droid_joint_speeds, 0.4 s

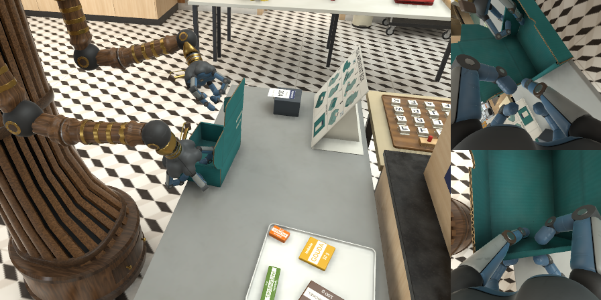R joints -14 7 13 89 26 -80 49, 662 -89 21, 25 46 -85, 68 -71 -18, 16, tips 0 -2 179, 34 0 132, 0 34 132, -34 0 132. L joints -14 -2 23 108 43 -79 -13, 651 145 152, 49 -59 -64, -82 -8 -56, 14, tips 0 0 179, 34 0 132, 0 -34 132, -34 0 132. Torso joints 504. Base. Camera 967 -992 841, -18 78 -60, 97 23 0

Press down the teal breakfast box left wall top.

[0.00, 0.00, 0.00, 0.00, 0.00, 0.00, 0.00, 0.86, 0.000, 0.008, -0.002, 0.000, 0.000, 0.000, 0.000, 0.000, 0.000, 0.000, 0.000, 0.000, -0.06, -0.04, -0.12, 0.14, -0.36, -0.01, 1.23, 0.92, 0.000, 0.000, 0.000, 0.000, 0.000, 0.000, 0.000, 0.000, 0.000, 0.000, 0.000, 0.000, 0.000, 0.000, 0.000, 0.000]
